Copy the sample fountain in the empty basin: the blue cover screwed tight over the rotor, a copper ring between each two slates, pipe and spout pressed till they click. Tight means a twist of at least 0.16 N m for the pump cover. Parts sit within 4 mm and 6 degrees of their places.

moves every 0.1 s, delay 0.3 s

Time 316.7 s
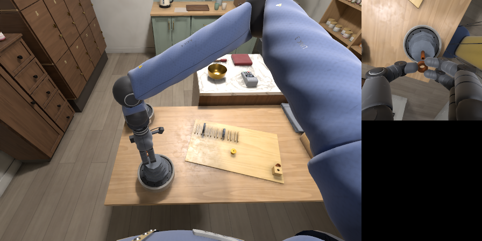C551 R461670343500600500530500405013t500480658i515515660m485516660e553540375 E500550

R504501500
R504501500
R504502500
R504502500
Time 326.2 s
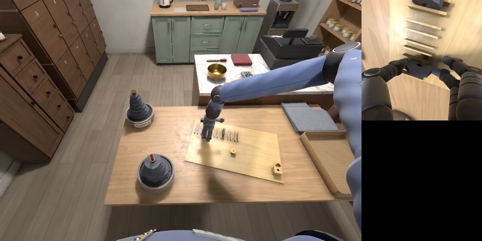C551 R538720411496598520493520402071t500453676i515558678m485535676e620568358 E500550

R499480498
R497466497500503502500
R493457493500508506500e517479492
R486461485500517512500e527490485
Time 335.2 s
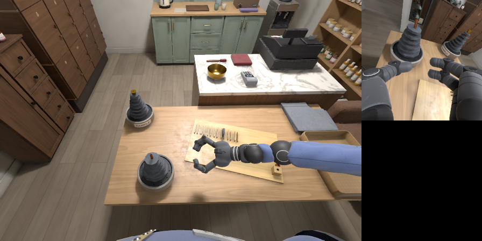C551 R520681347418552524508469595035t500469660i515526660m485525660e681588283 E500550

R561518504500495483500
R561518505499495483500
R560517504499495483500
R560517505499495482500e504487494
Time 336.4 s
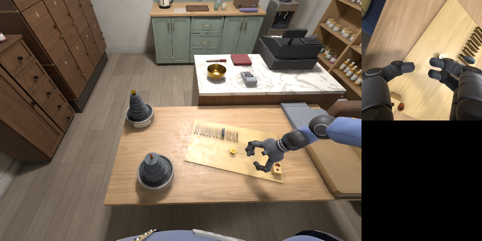C551 R598705352466593510468478592030t500473659i515526660m485526660e688571271 E500550

R555516505497494485500
R550516503497495486500
R539518502497496488500
R526520501498497491500
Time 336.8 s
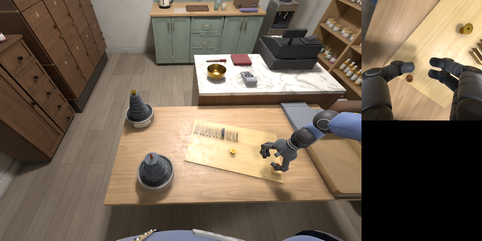C551 R623713353486599504456490589030t500473659i515526660m485526660e687571274 E500550

R512519500
R503514499
R500507499
hold
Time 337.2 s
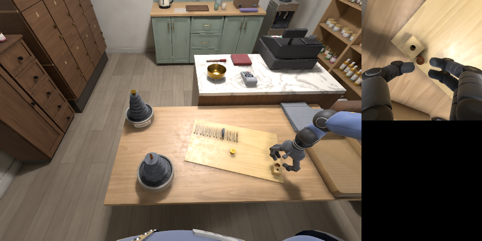C551 R638721354499600500451500587030t500473659i515526660m485526660e685574278 E500550

hold
R498490499e500495502
R498481499500498500500
R499474500500490500500
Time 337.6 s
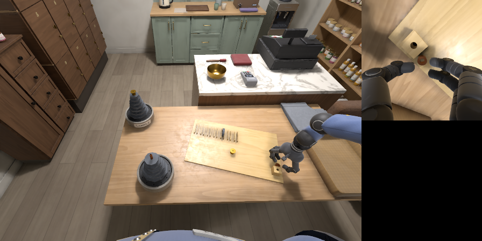C551 R639724354500600500451500587030t500473659i515526660m485526660e685575278 E500550

R499475498500481500500
R498482499500472500500
R499492499499467499500
R498497500500465499500
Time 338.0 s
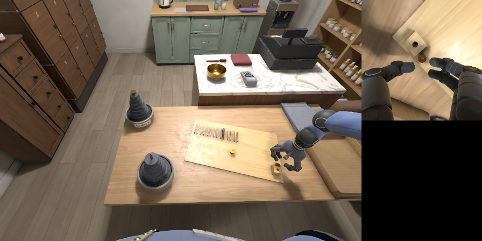C551 R638717354500600500442500582030t500473659i515526660m485526660e686571276 E500550

R498498500500465500500
R499498499500464500500e499498503
R499497499500464500500
R498497499500465500500
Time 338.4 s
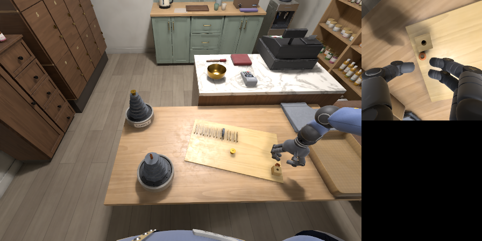C551 R638714354500600500411500546030t500473659i515526660m485526660e686570276 E500550

R498498499500465500500
R498498499500464499500
R498498499500464499500e499498504
R498497499500465500500
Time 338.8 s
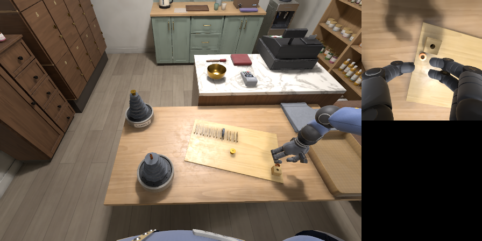C551 R638714354500600500400500495030t500473659i515526660m485526660e686569276 E500550

R499497499500465500500
R499498498500464500500
R498498499500464500500e500497502
R498497499500465500500
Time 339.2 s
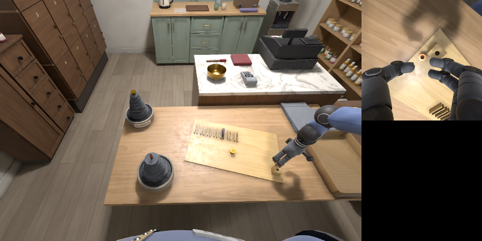C551 R638713354500600500416500445030t500473659i515526660m485526660e686568277 E500550

R498497499500465500500
R499498498500464500500
R499498499500464500500
R498497499500464500500e499498503
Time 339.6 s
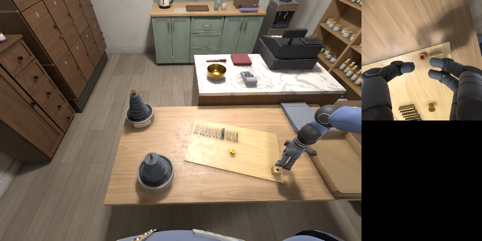C551 R637713354500600500455500411030t500473659i515526660m485526660e686567278 E500550

R498497499500465499500
R498497499501465499500
R498498498500465500500
R499498498500464500500e500498501
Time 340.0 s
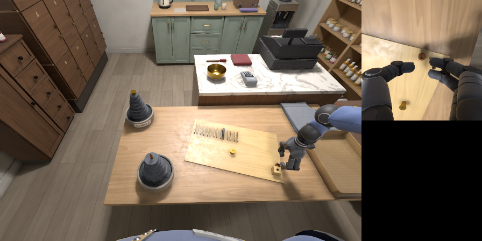C551 R637713354500600499507499400030t500473659i515526660m485526660e686567278 E500550

R499498499500464500500
R499497499500464500500
R498498499500465500500
R498503499500467500500e499499504
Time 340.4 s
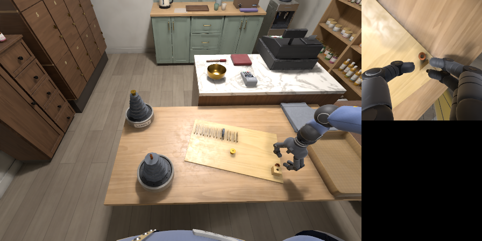C551 R637713354500600500556500417030t500473659i515526660m485526660e686566278 E500550

R499509499500471500500
R499518500500480500500
R499525499500489500500
R499523499501495500500
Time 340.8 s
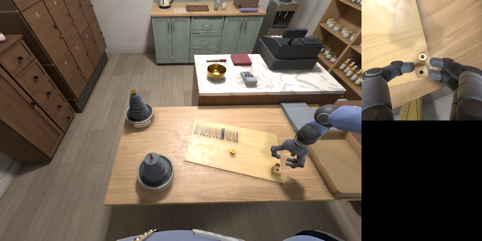C551 R637713354500600500589500454030t500473659i515526660m485526660e686565280 E500550

R499515498
R498506499
hold
R499498499
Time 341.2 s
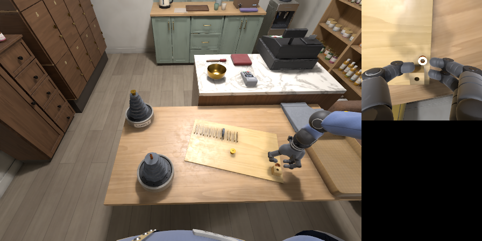C551 R637723354500600500595500468030t500473659i515526660m485526660e684569283 E500550

hold
R499499499
R500501500
R500503500
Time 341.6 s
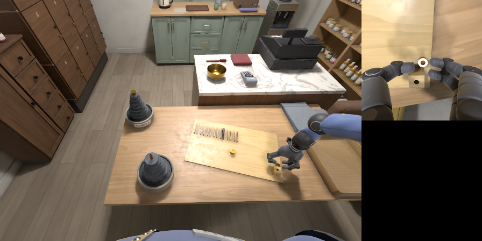C551 R637724354500600500595500468030t500473659i515526660m485526660e684569283 E500550

R499503500
R499503500
R500504499e498500505
R500504499
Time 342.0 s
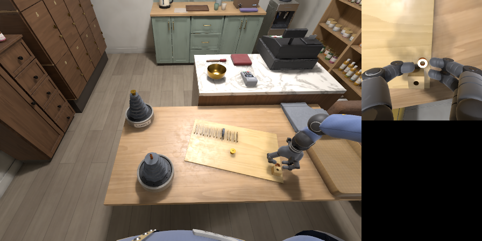C551 R637726354500600500595500468030t500473659i515526660m485526660e684570284 E500550

R499503499
R499504499
R499504499
R499504499
